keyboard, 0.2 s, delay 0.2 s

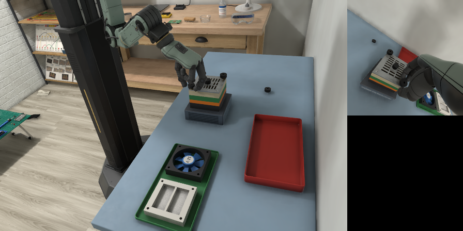R 6 473 816, 0 100 1, 88 1 -48, 30, tips 20 31 149, 31 80 150, 8 81 150, -13 50 72. Camera 623, -7 60 80, 99 12 0

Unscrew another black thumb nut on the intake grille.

> e13 x12 thumb 0 5 0 index 0 -5 0 middle 0 -5 0 ring 0 -1 1
